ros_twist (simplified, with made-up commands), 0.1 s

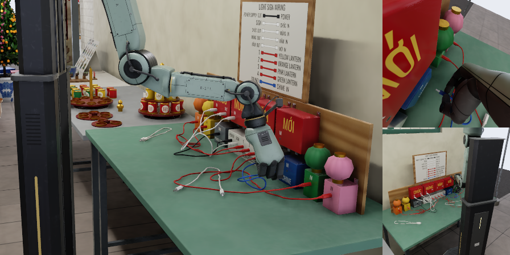R 575 -103 43, 6 45 -89, 33 -85 -40, 0, tips 22 43 129, 25 65 131, 8 54 76, -13 52 68. Base. Camera 313 -1598 546, 1 97 -23, 100 -1 2

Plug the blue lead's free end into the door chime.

twist: {linear: {x: 0.023, y: 0.046, z: -0.009}, angular: {x: 0.00, y: 0.00, z: 0.00}}
gripper: {position: 0.000}
thumb: {thumb_x: -0.002, thumb_y: 0.010, thumb_z: -0.010}
index: {index_x: -0.001, index_y: -0.009, index_z: -0.010}
middle: {middle_x: 0.000, middle_y: 0.000, middle_z: 0.000}
ring: {ring_x: 0.000, ring_y: 0.000, ring_z: 0.000}
cmd_vel: {linear: {x: 0.000, y: 0.000}, angular: {z: 0.00}}
